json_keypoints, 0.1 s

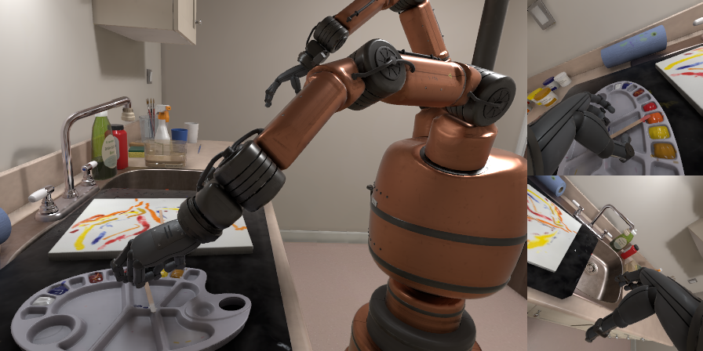R 471 89 279, 0 0 -100, 100 0 0, 81, tips 13 -10 103, 18 89 104, 3 90 105, -11 90 102. L 525 656 56, 31 -28 -91, -68 -74 -1, 29, tips 13 -12 95, 13 -70 98, 6 -37 62, -8 -34 55. Camera 259 1031 334, 26 -93 -26, -96 -28 6
{"right": {"points": [471.1, 88.9, 399.2, 420.7, 88.9, 279.3, 521.3, 88.8, 279.2], "thumb": [12.5, -10.3, 103.3], "index": [17.8, 89.0, 104.3], "middle": [3.3, 89.6, 105.3], "ring": [-10.6, 89.9, 102.2]}, "left": {"points": [486.8, 689.1, 164.7, 508.1, 638.3, 55.4, 541.1, 674.0, 56.0], "thumb": [13.3, -12.2, 94.6], "index": [12.9, -70.2, 97.6], "middle": [5.7, -36.8, 61.7], "ring": [-8.2, -34.1, 55.4]}}

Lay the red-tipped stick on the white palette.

{"right": {"points": [470.9, 88.6, 399.3, 420.6, 88.6, 279.3, 521.2, 88.5, 279.3]}, "left": {"points": [469.5, 671.6, 201.4, 481.4, 610.6, 92.0, 532.8, 666.2, 92.8], "thumb": [13.9, 8.2, 104.3], "index": [12.5, -87.0, 104.8], "middle": [5.7, -36.8, 61.4], "ring": [-8.2, -34.1, 55.6]}}
